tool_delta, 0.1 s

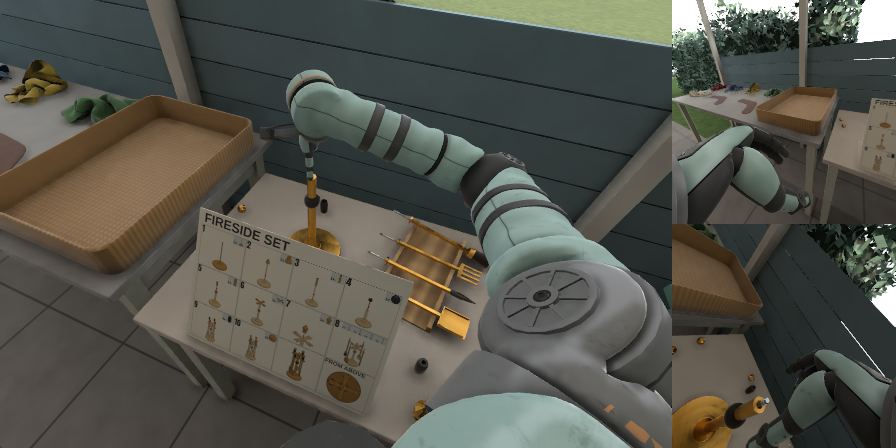R -34 393 547, 1 100 4, -4 -4 100, 60, tips 13 -10 103, 13 88 104, 5 37 65. L -547 381 27, 57 76 31, 48 0 -87, 46, tips 13 -10 105, 18 -68 105, 3 -69 105. Base. Head -39 44. Camera 703, 4 73 68, 100 -5 0

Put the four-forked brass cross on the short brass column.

R500500500500500500501t500499500i500500500m500499498 L500500500500500500501t500500500i500501500m500500500 B500500500
